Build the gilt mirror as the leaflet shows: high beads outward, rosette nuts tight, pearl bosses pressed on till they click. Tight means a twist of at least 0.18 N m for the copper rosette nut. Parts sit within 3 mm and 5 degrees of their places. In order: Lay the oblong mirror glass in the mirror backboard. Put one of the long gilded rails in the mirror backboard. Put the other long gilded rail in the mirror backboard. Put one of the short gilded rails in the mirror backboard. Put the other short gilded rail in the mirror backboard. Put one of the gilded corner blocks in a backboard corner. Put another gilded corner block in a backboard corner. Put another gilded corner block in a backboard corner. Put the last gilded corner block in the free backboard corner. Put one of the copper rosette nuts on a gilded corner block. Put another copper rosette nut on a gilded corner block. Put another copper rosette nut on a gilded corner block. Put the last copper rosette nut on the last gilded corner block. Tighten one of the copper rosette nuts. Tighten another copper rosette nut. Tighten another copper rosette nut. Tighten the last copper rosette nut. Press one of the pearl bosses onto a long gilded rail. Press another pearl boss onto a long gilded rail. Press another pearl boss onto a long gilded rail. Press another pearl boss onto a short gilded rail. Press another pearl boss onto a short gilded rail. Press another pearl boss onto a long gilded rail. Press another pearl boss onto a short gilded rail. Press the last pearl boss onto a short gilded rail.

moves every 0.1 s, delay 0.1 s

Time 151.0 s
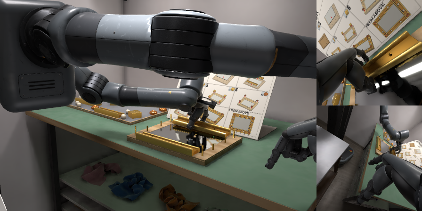C514 R574569399499600500438499579070t517487622i529605624m506543575r487540567e509504364 L536589533482596521449509415024t517482608i526427609m506455563r486457556e444552522

L500503500t500490497i499508498
L500503500
L500503500
L500503501
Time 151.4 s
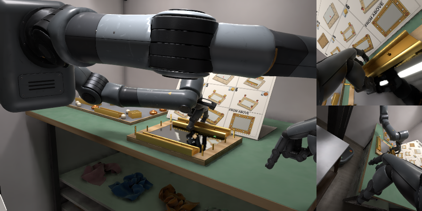C514 R574569399500600500438499579070t517487622i529605624m506543575r487540567e509504364 L536590532482596521449509415024t516481607i526426609m506455563r486457556e444552521

L500500501
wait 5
L500499501t501495499i499505498
Lt500499500i500501500
L500499501t500501500i500499500
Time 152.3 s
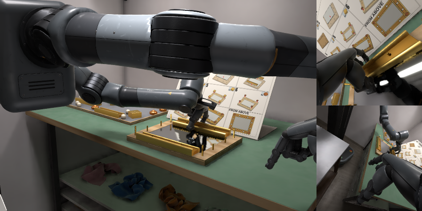C514 R574569399499600500438499579070t517487622i529605624m506543575r487540567e509504364 L536590532482596521449509414024t516481607i526426609m506455563r486457556e444552521

L500497501t500502500i500499500
L500486500t500503500i500498500
L500474500t500503500i500497500
L500467500t500504502i500495502m500501504r500501503
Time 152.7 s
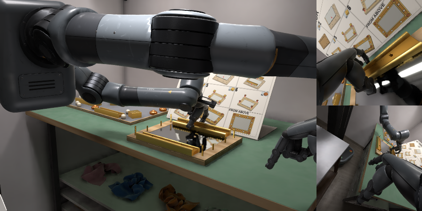C514 R574569399499600500438499579070t517487622i529605624m506543575r487540567e509504364 L536587533482596521449509415027t516483608i527424609m506455563r486457556e444552522

L500466500m500500506r500501505
L500479500t501502502m500500506r500501505
Lm500500506r500501506
Lm500501505r500501505
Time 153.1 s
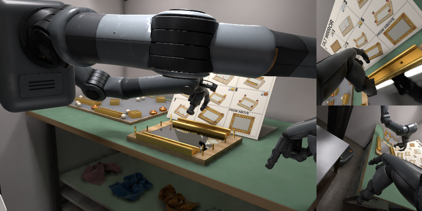C514 R574569399499600500438499579070t517487622i529605624m506543575r487540567e509504364 L536574533482596521449509415033t516487610i527420611m506455569r487459561e446549523

L499500500m500501504r500501504
hold
Lr500500501
L500500500t500502503i500497505
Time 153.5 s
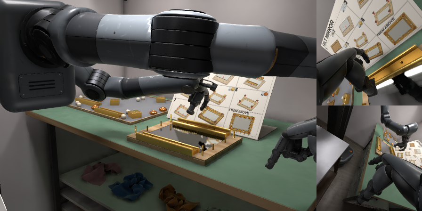C514 R574569399499600500438499579070t517487622i529605624m506543575r487540567e509504364 L536574533482596521449509415033t517487610i527420611m506457574r487460566e446549523

Lt500508509i501489511
Lt500518512i502481512m500500501
Lt500520508i501483507
Lt500516503i501492502
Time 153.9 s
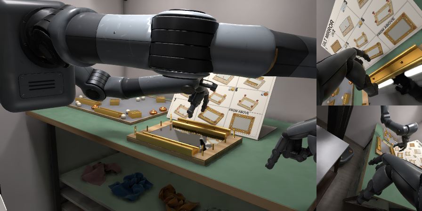C514 R574569399499600500438499579070t517487622i529605624m506543575r487540567e509504364 L536574533482596521449509415055t517501622i528402624m506457575r487460567e446549523

Li500496499
Lt500504499
Lt500502500
hold
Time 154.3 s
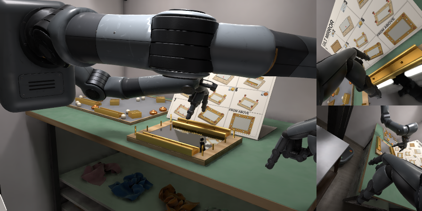C514 R574569399499600500438499579070t517487622i529605624m506543575r487540567e509504364 L536574533482596521449509415069t517512622i529398625m506457575r487460567e446549523

L498497504t500488502i500503500
L494491512t500482502i499508500
L487489523499500499500t500484501i499510499
L480492534t500489500
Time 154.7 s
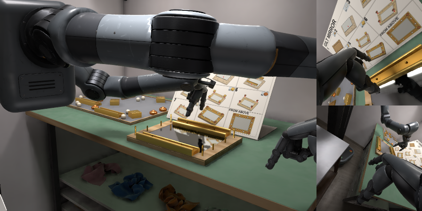C514 R574569399499600500438499579070t517487622i529605624m506543575r487540567e509504364 L534572536482596521449509415052t517499624i528406626m506457575r487460567e445549525

L474496542498500498500t500495500i499507499e474510528
L471498545498500498500t500494500
L470499545498500499500i499506500
L469500543499500499500t500499500i500503500
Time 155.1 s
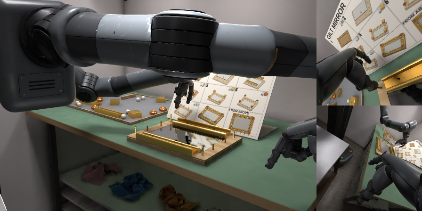C514 R574569399499600500438499579070t517487622i529605624m506543575r487540567e509504364 L521570557485597517449507415037t517490624i527415625m506457575r487460567e431555538

L468500542499500498500t500491500i499510500m500500498r500500499
L467500541498500498500t500499500i500502500m500499500r500500501
L466500541t500495500i499508500m500500499r500500499e466503518
L465500540499500499500t500503500i500497500m500500501r500500501e465501517
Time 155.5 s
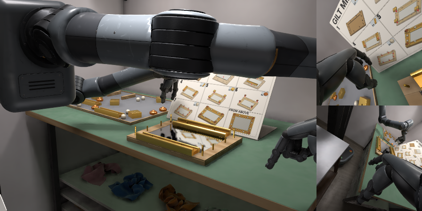C514 R574569399499600500438499579070t517487622i529605624m506543575r487540567e509504364 L508570573487598515448507415031t517486624i526421625m506456574r487460567e419558544

L464499539498500498500t500503500
L462499537
L461500536499499499500
L461500536498500498500
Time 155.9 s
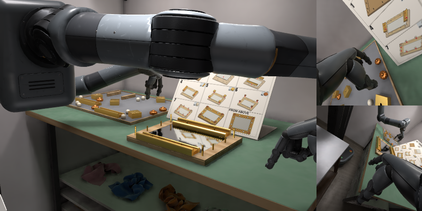C514 R574569399499600500438499579070t517487622i529605624m506543575r487540567e509504364 L492570590489599513448506415034t517488624i527419625m506456575r487460567e403559550

L460500535
L459500534499500499500e465497504
L458500533498500498500e465496503
L457500531e467496499
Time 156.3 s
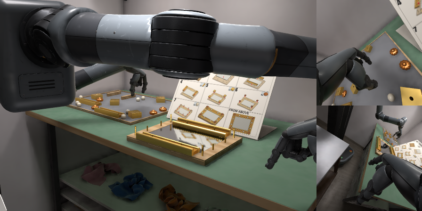C514 R574569399499600500438499579070t517487622i529605624m506543575r487540567e509504364 L474570605492599510448505415034t517488624i527419625m506456575r487460567e388558552

L456500530499499499500e469496497
L455500529498499499500
L455500528498500498500
L454499527
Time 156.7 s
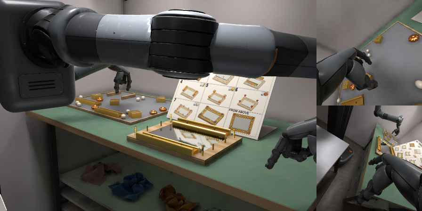C514 R574569399499600500438499579070t517487622i529605624m506543575r487540567e509504364 L453570620495600507448503414034t517488624i527419625m506456575r487460567e371556550

L453500526499500499500
L453500524498500499500
L452500523498500498500
L452501522
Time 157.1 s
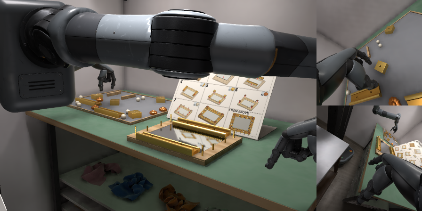C514 R574569399499600500438499579070t517487622i529605624m506543575r487540567e509504364 L435569630497600505448502415034t517488624i527419625m506456575r487460567e363554548

L453506520498500499500
L456514517498500499500
L465521513499500499500
L480524507
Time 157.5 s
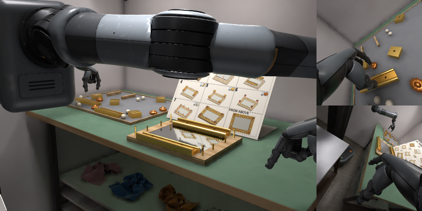C514 R574569399499600500438499579070t517487622i529605624m506543575r487540567e509504364 L415574638499600502448501415034t517488624i527419625m506456575r487460567e356552545

L492520503
L497510501
hold
L500500499
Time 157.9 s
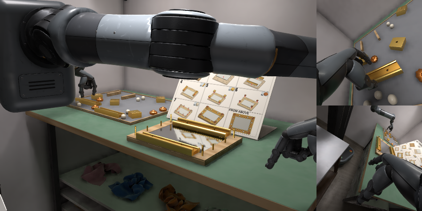C514 R574569399499600500438499579070t517487622i529605624m506543575r487540567e509504364 L411580640499600502448501415034t517488624i527419625m506456575r487460567e354554542

hold
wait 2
L501500500
hold
hold
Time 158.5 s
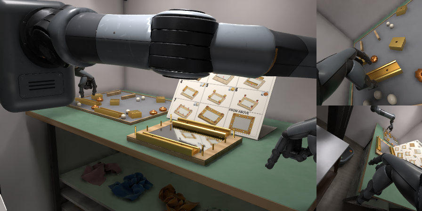C514 R574569399499600500438499579070t517487622i529605624m506543575r487540567e509504364 L411580639499600502448501415034t517488624i527419625m506456575r487460567e354554542

L500503500
L500508500499500499500
L500513500
L500516500
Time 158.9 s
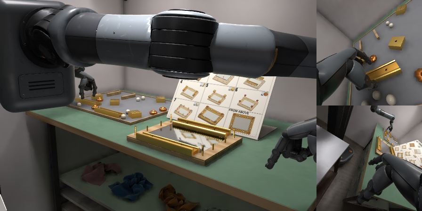C514 R574569399499600500438499579070t517487622i529605624m506543575r487540567e509504364 L411583639500600501448501415034t517488624i527419625m506456575r487460567e355554542

L500515500
L499512499
L499508499
L500505500
